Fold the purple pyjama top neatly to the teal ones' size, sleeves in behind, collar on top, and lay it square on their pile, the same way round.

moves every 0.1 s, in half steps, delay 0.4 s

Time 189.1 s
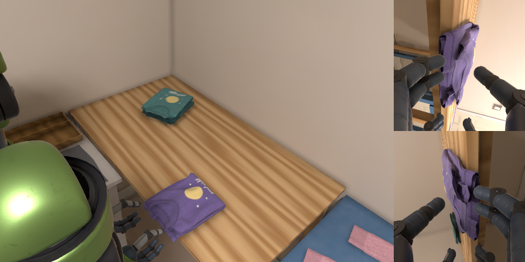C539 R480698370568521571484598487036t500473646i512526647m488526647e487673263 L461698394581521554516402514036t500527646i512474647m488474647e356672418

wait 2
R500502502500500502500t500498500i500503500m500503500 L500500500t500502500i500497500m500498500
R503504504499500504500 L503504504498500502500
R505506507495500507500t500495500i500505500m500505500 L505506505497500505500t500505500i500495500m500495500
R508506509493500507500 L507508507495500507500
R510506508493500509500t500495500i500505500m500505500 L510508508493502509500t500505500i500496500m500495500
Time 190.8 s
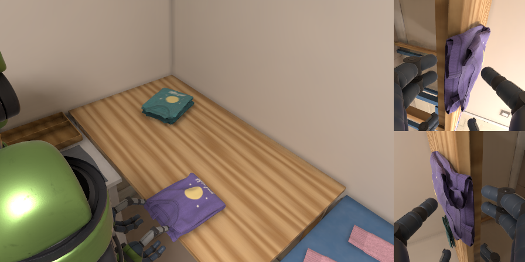C539 R483701373565532569475595480055t500463646i512535647m488535647e484673260 L464700396579531552524405521055t500536646i512464647m488465647e352672414

R512502510493500507500t500499500 L512502510493500507500m500499500
R512502510495500507500t500499500 L512502510493500507500t500501500m500499500
R512502510495500507500t500499500 L512502510493500507500
R512502510495500507500 L512502510493500507500
R512502510495500507500 L512502510495500507500
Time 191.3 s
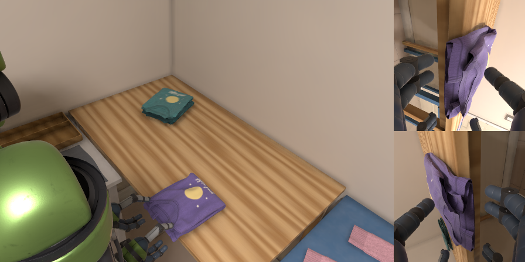C539 R486701375563539567470592476063t500459646i512540647m488540647e480673258 L466701398578538551529407525063t500541646i512461647m488460647e348672411

R512502510495500507500 L512502510495500507500
R512502510493500507500 L512504510495500507500
R512502510493500507500 L512502510493500507500
R512502510493500507500 L512502510493500507500
R514502510493500509500t500501500i500499500m500499500 L512500510492500510500t500499500i500501500m500501500
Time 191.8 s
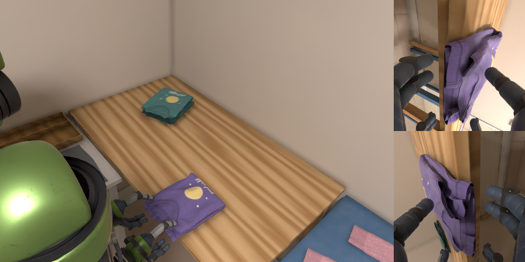C539 R488702377562544565466590473064t500459646i512540647m488540647e476673257 L468702400576543549533410529064t500541646i512460647m488460647e346672407

R514502510493500509500t500503500i500498500m500498500 L512500510492500510500t500497500i500503500m500502500
R514502510492500510500t500501500i500499500m500499500 L512502512492500510500t500499500i500501500m500501500
R512502510492500512500t500503500i500497500m500497500 L512502510492500510500t500497500i500503500m500503500
R512500510490500512500t500511498i500491499m500491499 L512502510490500512500t500489498i500508499m500509499
R510500508490500514500t500502500i500499500m500499500 L510500508490500512500t500499500i500501500m500501500
